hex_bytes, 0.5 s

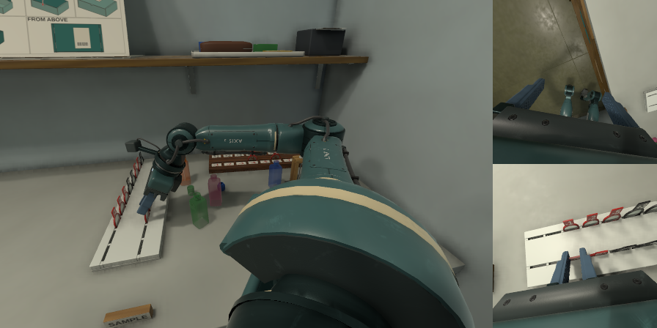R -256 348 409, -56 82 -12, -23 -1 97, 19. L -518 160 -53, 0 100 0, 39 0 92, 110. Base. Head -67 29. Camera 407, 0 49 87, 100 0 0

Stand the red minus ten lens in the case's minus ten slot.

8B58006E67F1800814DA0800800800800800800000800800800800800
